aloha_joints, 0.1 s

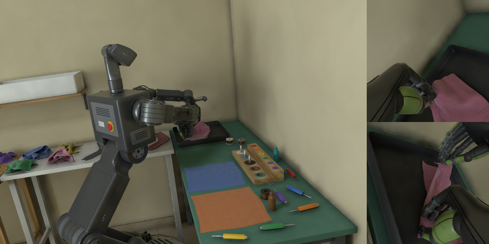R joints 72 -14 -93 60 -146 81 -102, 532 142 20, 4 -14 -99, 100 2 4, 16, tips 14 29 125, 21 59 126, 4 60 126, -13 60 122, -28 63 109. L joints 85 19 -98 58 -126 69 -101, 680 170 75, 0 0 -100, -88 -48 0, 0, tips 12 -45 124, 22 -50 125, 3 -50 126, -13 -47 122, -28 -48 110. Torso joints 353. Base. Camera -694 -1220 663, 64 71 -29, 71 -69 -12
[1.487, 0.325, -1.703, 1.020, -2.202, 1.208, -1.763, 0.00, 0.012, -0.045, 0.124, 0.022, -0.050, 0.125, 0.003, -0.050, 0.126, -0.013, -0.047, 0.122, -0.028, -0.048, 0.110, 1.252, -0.239, -1.618, 1.055, -2.556, 1.412, -1.778, 0.16, 0.014, 0.029, 0.125, 0.021, 0.059, 0.126, 0.004, 0.060, 0.126, -0.013, 0.060, 0.122, -0.028, 0.063, 0.109, 0.353, 0.000, 0.000, 0.000]

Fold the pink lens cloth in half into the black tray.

[1.486, 0.324, -1.702, 1.018, -2.202, 1.207, -1.764, 0.00, 0.021, -0.084, 0.100, 0.018, -0.029, 0.114, 0.005, -0.037, 0.119, -0.013, -0.047, 0.122, -0.028, -0.048, 0.110, 1.248, -0.240, -1.624, 1.049, -2.562, 1.407, -1.773, 0.03, 0.015, 0.036, 0.124, 0.021, 0.052, 0.125, 0.004, 0.054, 0.125, -0.013, 0.054, 0.122, -0.028, 0.058, 0.109, 0.353, 0.000, 0.000, -0.001]
